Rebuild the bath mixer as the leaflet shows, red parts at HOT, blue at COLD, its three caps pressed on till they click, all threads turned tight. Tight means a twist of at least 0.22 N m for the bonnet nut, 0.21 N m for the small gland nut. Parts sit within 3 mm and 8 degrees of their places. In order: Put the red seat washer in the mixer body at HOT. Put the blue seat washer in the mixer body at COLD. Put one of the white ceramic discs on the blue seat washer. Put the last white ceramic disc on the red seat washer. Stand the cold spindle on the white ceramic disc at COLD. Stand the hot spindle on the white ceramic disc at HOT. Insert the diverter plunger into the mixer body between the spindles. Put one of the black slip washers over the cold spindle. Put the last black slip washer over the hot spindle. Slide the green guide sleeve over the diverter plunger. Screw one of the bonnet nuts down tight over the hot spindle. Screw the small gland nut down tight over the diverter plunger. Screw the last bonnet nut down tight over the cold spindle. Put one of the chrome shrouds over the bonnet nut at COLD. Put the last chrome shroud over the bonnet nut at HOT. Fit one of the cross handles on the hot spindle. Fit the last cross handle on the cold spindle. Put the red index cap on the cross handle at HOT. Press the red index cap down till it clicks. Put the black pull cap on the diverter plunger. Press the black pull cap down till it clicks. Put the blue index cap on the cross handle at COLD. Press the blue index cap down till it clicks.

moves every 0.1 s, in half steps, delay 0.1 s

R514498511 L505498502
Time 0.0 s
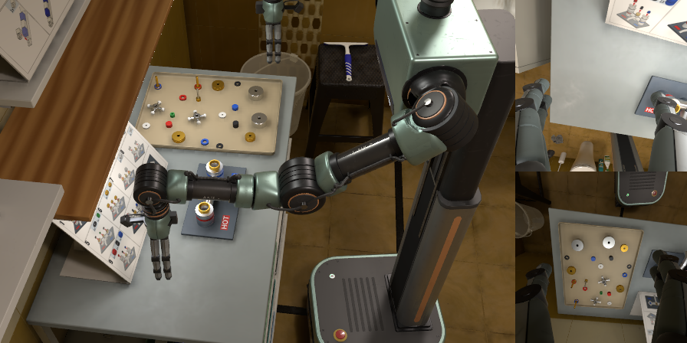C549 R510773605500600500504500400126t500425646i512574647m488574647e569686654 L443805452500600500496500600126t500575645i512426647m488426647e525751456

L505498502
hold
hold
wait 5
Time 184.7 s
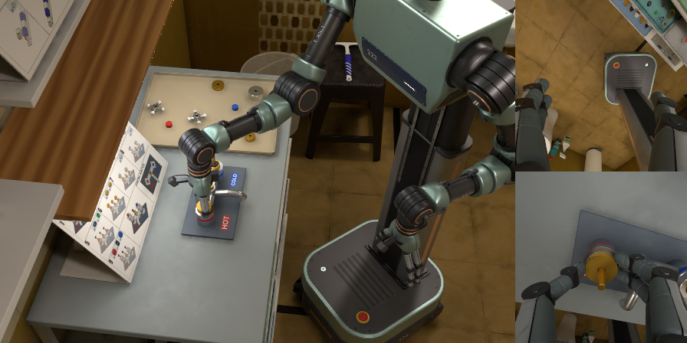C549 R462828501500600500481500598035t500472646i512525646m488525646e525771550 L588837463500600502452498588126t500575645i512426647m488426647e658782501

Ri500504500m500504500
Rt500498500i500503500m500503500
hold
Ri500501500
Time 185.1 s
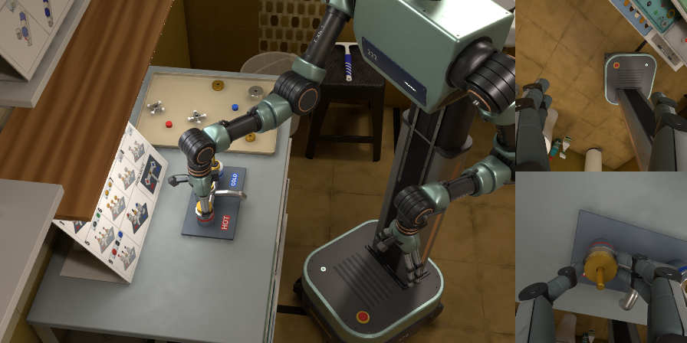C549 R462829501500600500481500598042t500470646i512528647m488529646e525771550 L588837464500600502452498588126t500575645i512426647m488426647e658782501

Ri500501500m500501500
Ri500501500
Ri500501500
hold
R502494499
R503480501t500505499i500496499m500496499
R501462502t500502500i500498500m500498500
R500442504t500507498i500495499m500495499
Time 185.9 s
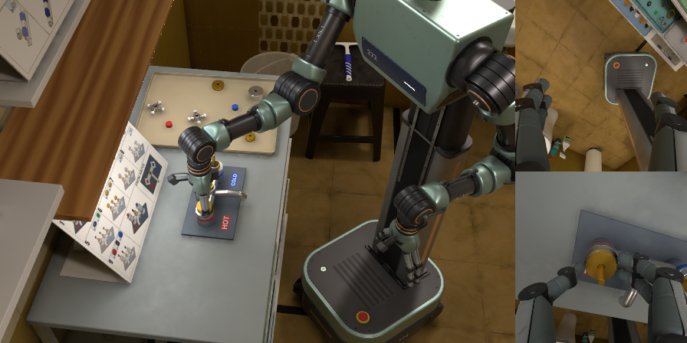C549 R462825501500600500481500598038t500472645i512527646m488527646e525771550 L588837463500600502452498588126t500575645i512426647m488426647e658782501

R494428513500498500500t500500501i500501500m500501500
R476434544500488500500t500499501i500500501m500500501
R461452575500476500500i500501501m500501501
R455474599500466500500t500499500
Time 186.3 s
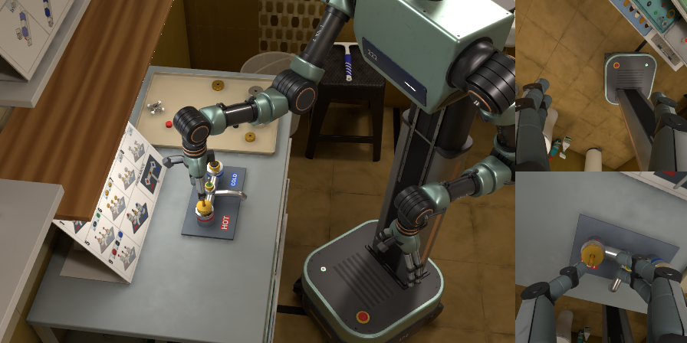C549 R459813507500600500475500597038t500472646i512527647m488527646e523771551 L588837463500600502452498588126t500575645i512426647m488426647e658782501

R462494605499460498500
R473506612500456500500
R485512609500456500500
R498520610500456500500
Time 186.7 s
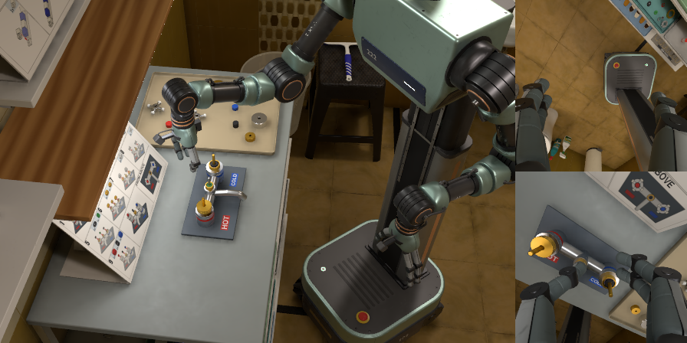C549 R451812530500600500447500585038t500472646i512527647m488527647e517775567 L588837464500600502452498588126t500575645i512426647m488426647e658782501

R511524605500458500500
R526530606502456499500
R539532599500456500500
R554534593500458500500
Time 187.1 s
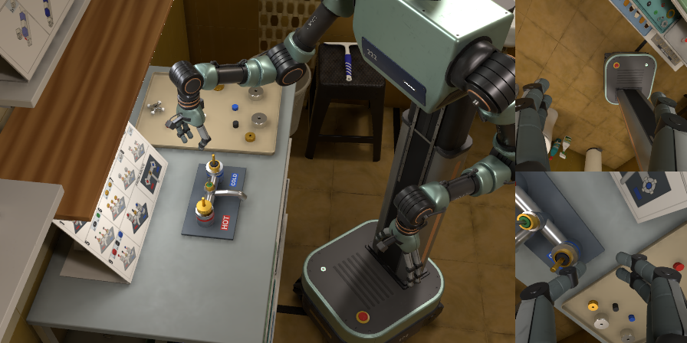C549 R456819555500600500420500560038t500472646i512527647m488527647e521781596 L588837464500600502452498588126t500575645i512426647m488426647e658782501

R566534586500458500500
R576534573500456500500
R584536566502456499500
R588534556500458500500
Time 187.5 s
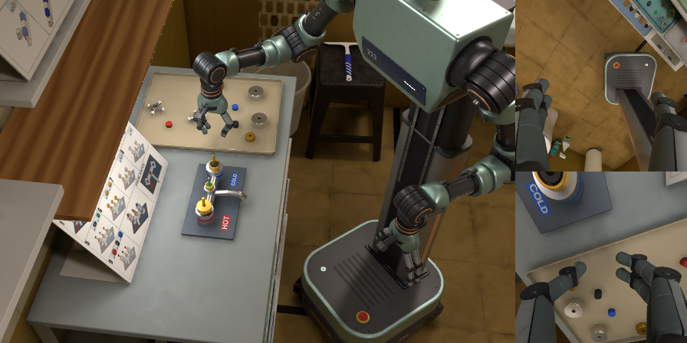C549 R471827572500600500405500530038t500472646i512527647m488527647e533780621 L588837464500600502452498588126t500575645i512426647m488426647e658782501

R592532548499458498500
R585528536499456498500
R572524525500458500500
R549520515500466500500
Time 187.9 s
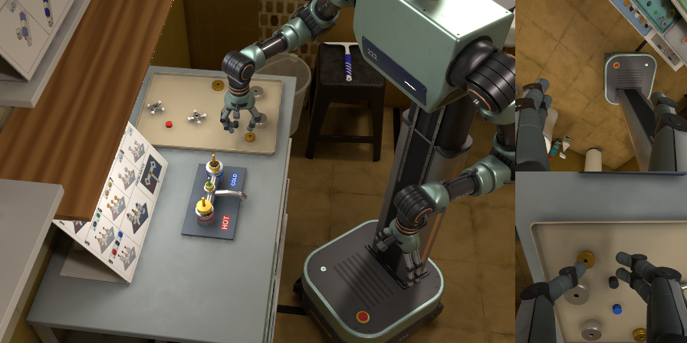C549 R489833580500600500400500498038t500472646i512527647m488527647e545774637 L588837464500600502452498588126t500575645i512426647m488426647e658782501

R532514509500474500500
R516508502502486499500
R504502500
R500500500500500500500
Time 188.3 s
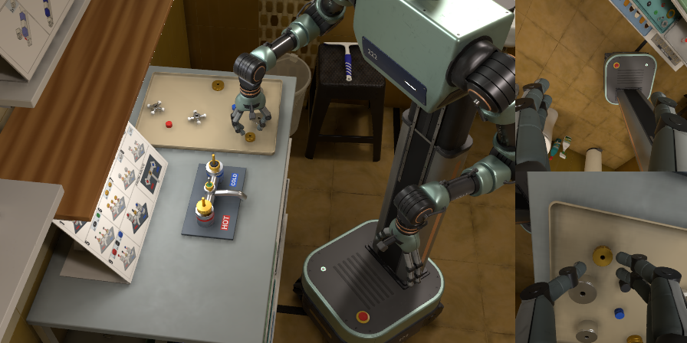C549 R493836581500600500401500486038t500472646i512527647m488527647e549773638 L588837464500600502452498588126t500575645i512426647m488426647e658782501

R500498500
R502500499t500501500i500499500m500499500
R502508499t500505499i500496499m500497499
R500518500t500501500i500499500m500499500
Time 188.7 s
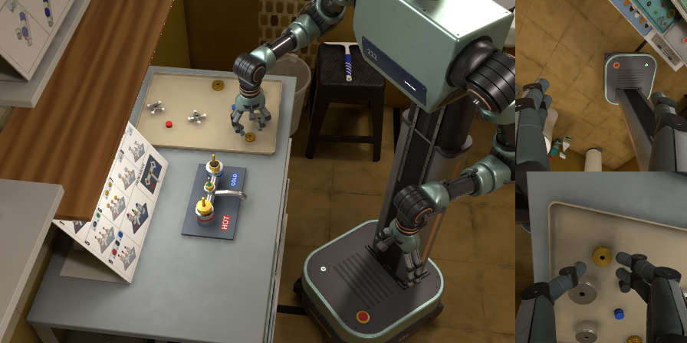C549 R493836581500600500401500486037t500472646i512527647m488527647e549774638 L588837464500600502452498588126t500575645i512426647m488426647e658782501

R500524500m500499500
R499528498
R502526499
R502518499
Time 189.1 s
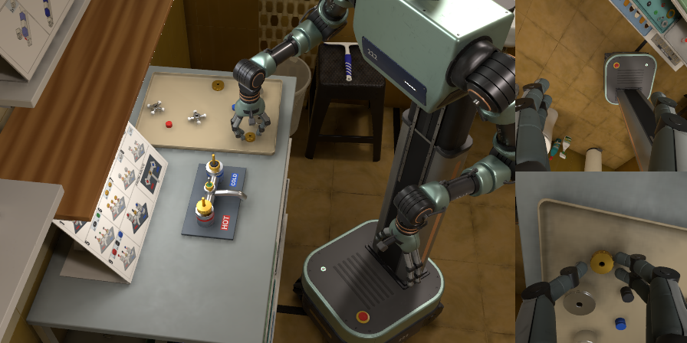C549 R493842581500600500401500486035t500473645i512526647m488525646e552777634 L588837464500600502452498588126t500575645i512426647m488426647e658782501

R502510499
R500506500
hold
hold
